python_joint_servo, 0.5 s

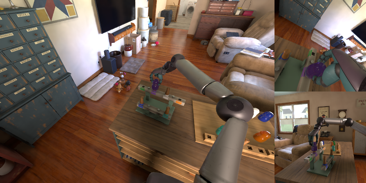R joints 5 62 70 52 -36 61 -36, 650 321 234, 2 -1 -100, 29 96 0, 44, tips 16 17 125, 24 75 126, 6 76 126, -10 40 66, -21 39 60. Torso joints 625. Base. Camera 19 188 735, 66 30 -69, 41 -91 0
arm.servo_j([0.094, 1.076, 1.216, 0.913, -0.634, 1.059, -0.626])
arm.gripper.move(0.044)
arm.move_thumb(0.016, 0.017, 0.125)
arm.move_index(0.024, 0.075, 0.126)
arm.move_middle(0.006, 0.076, 0.126)
arm.move_ring(-0.010, 0.040, 0.066)
arm.move_little(-0.021, 0.039, 0.060)
torso.move(0.625)
base.move(0.000, 0.000, 0.000)

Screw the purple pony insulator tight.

arm.servo_j([0.084, 1.094, 1.229, 0.877, -0.624, 1.097, -0.675])
arm.gripper.move(0.025)
arm.move_thumb(0.019, 0.060, 0.109)
arm.move_index(0.022, 0.053, 0.119)
arm.move_middle(0.006, 0.052, 0.117)
arm.move_ring(-0.010, 0.040, 0.061)
arm.move_little(-0.020, 0.039, 0.054)
